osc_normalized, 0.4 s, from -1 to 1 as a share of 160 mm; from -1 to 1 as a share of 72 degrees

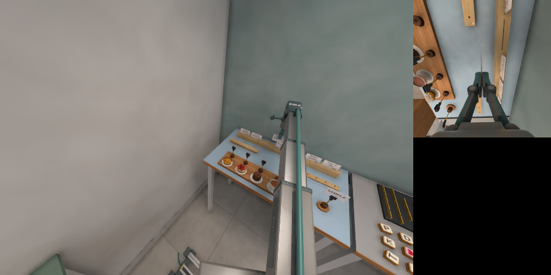R 865 -234 197, 0 0 -100, 86 -51 0, 0. Base. Camera 40 181 794, 78 10 -62, 13 -99 0

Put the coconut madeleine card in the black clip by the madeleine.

[-0.684, -0.162, -0.048, 0.000, 0.000, 0.000, 0.99, 0.000, 0.000, 0.000]
